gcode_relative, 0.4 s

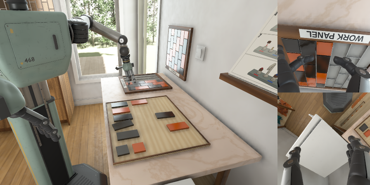R 469 -290 290, 0 0 -100, 0 100 0, 126, tips 0 -75 145, 23 74 147, 0 74 147, -23 74 147. L 115 649 54, 12 7 -99, -70 72 -3, 48, tips 0 34 129, 23 -103 129, 0 -32 131, -23 -102 129. Base. Camera 782 -355 520, -45 78 -44, 87 50 0

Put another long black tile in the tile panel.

T1 G91 G1 X2.0 Y-3.6 Z-1.7 A0.1 B0.2 C0.0 S126.1
T2 G91 G1 X1.1 Y-2.4 Z1.5 A0.2 B0.1 C0.0 S47.6
M100 (base) -12.3 13.4 -0.1
